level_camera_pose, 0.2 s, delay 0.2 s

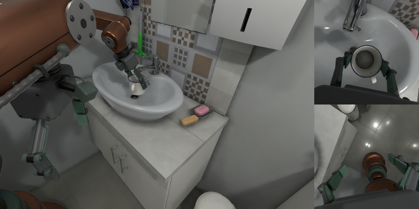R -181 302 231, 0 100 0, -2 0 -100, 138. L -76 398 720, 31 90 30, 69 0 -72, 84. Camera 553, 3 60 80, 100 -5 0
R455575308500600500498500400138 L481599430531590530569500428084

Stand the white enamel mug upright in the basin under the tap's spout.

L477614448530591529569500428065
